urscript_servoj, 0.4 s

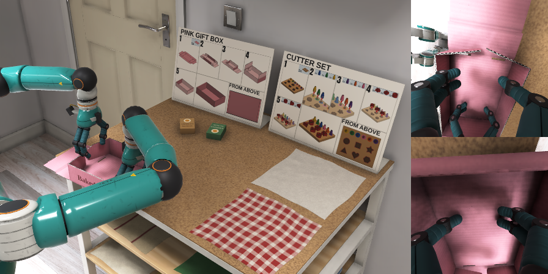R joints 111 49 -71 90 93 -87 -121, 547 -61 12, -2 9 -100, -99 -12 1, 59, tips 0 -38 137, 12 38 138, -12 38 139. L joints 117 55 -68 96 -82 97 81, 522 95 86, -2 -1 -100, 98 21 -2, 66, tips 0 42 142, 12 -41 143, -12 -41 143. Torso joints 343. Base. Camera -197 -973 897, 65 55 -53, 64 -76 0
servoj([1.9439, 0.8549, -1.2450, 1.5636, 1.6236, -1.5125, -2.1205]) # right
rq_move(135) # right
set_thumb([0.000, -0.038, 0.137]) # right
set_index([0.012, 0.038, 0.138]) # right
set_middle([-0.012, 0.038, 0.139]) # right
servoj([2.0500, 0.9546, -1.1936, 1.6770, -1.4298, 1.6867, 1.4075]) # left
rq_move(122) # left
set_thumb([0.000, 0.042, 0.142]) # left
set_index([0.012, -0.041, 0.143]) # left
set_middle([-0.012, -0.041, 0.143]) # left
set_torso([0.343])
set_base([0.000, 0.000, 0.0000])

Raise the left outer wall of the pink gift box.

servoj([1.9265, 0.8537, -1.2521, 1.5675, 1.6075, -1.4886, -2.1200]) # right
rq_move(128) # right
set_thumb([0.000, -0.041, 0.138]) # right
set_index([0.012, 0.040, 0.141]) # right
servoj([2.0364, 1.0373, -1.1990, 1.7270, -1.3787, 1.6484, 1.5424]) # left
rq_move(136) # left
set_thumb([0.000, 0.036, 0.141]) # left
set_index([0.012, -0.037, 0.143]) # left
set_middle([-0.012, -0.037, 0.143]) # left
